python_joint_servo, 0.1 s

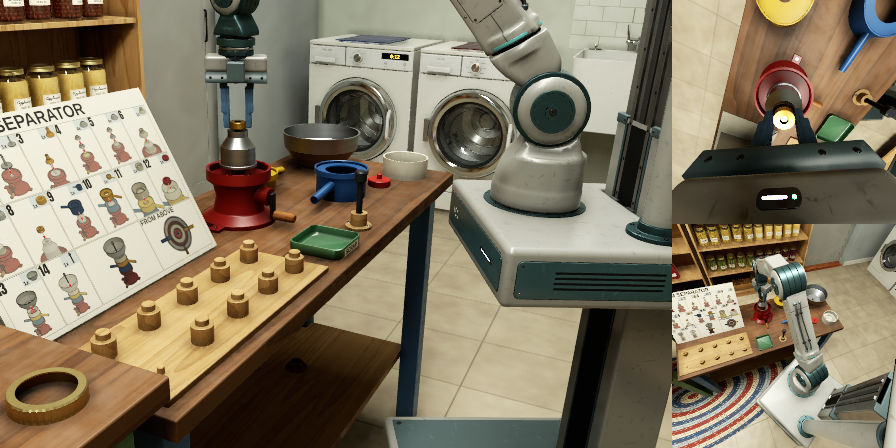R joints 14 34 -13 90 7 58 60, 554 -215 194, 0 -1 -100, -100 -4 1, 29. Torso joints 438. Base. Camera 451 1053 451, -6 -94 -34, -100 6 3
arm.servo_j([0.236, 0.588, -0.225, 1.569, 0.126, 1.013, 1.040])
arm.gripper.move(0.029)
torso.move(0.438)
base.move(0.000, 0.000, 0.000)

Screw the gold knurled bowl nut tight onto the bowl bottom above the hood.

arm.servo_j([0.152, 0.599, -0.340, 1.570, 0.204, 1.026, 1.484])
arm.gripper.move(0.025)
base.move(0.000, 0.000, 0.001)
